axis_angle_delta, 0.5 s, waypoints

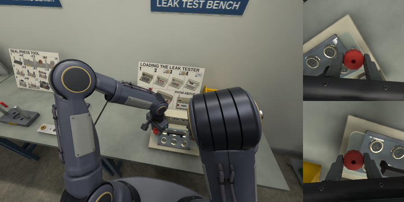R 400 -158 85, 0 0 -100, -35 94 0, 39. L 401 46 84, 0 0 -100, 60 80 0, 39. Base. Camera 52 13 701, 67 12 -74, 17 -99 0

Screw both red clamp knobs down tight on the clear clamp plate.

right position: -0.1 0.1 0.0; rotation: 0.03 0.06 1.00 0.3; gripper: 4.9
left position: -0.1 0.0 0.0; rotation: 0.81 -0.01 0.59 0.5; gripper: 5.4
base: 0.0 0.0 0.1
